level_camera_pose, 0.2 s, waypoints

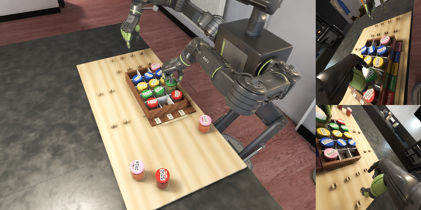R -127 612 1080, 0 100 0, -51 0 -86, 35, tips 15 12 124, 15 81 125, 6 44 74, -10 40 66, -21 39 60. L 61 643 804, 0 100 0, 94 0 -35, 25, tips 15 -19 124, 15 -74 125, 7 -45 62, -10 -42 56, -22 -42 51. Base. Camera 759, 0 70 71, 100 0 0
R468653520500600500449500414035t500500500i500500500m500500500r500500500l500500500 L515661451500600500594500465025t500500500i500500500m500500500r500500500l500500500 B500500500

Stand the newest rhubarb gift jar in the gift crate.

Rt500499500m500500499r500501499 L515667451500600500594500465010t501482496i502518496l501500500
